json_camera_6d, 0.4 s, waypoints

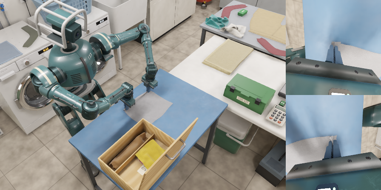R -110 86 1686, -6 62 78, -73 -56 38, 2. L 40 -35 1796, -7 63 77, 74 55 -38, 2. Base. Camera 2084, -4 -70 -72
{"right": {"position": [-0.110, 0.086, 1.686], "rotation": [-0.677, 0.551, -0.489, -0.734, -0.560, 0.384], "gripper": 0.002}, "left": {"position": [0.040, -0.035, 1.796], "rotation": [0.664, -0.549, 0.508, 0.745, 0.549, -0.380], "gripper": 0.002}, "base": [0.000, 0.000, 0.000]}

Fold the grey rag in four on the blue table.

{"right": {"position": [-0.109, 0.086, 1.686], "rotation": [-0.677, 0.548, -0.491, -0.733, -0.556, 0.391], "gripper": 0.017}, "left": {"position": [0.039, -0.036, 1.797], "rotation": [0.664, -0.553, 0.503, 0.745, 0.545, -0.384], "gripper": 0.017}, "base": [0.000, 0.000, 0.000]}
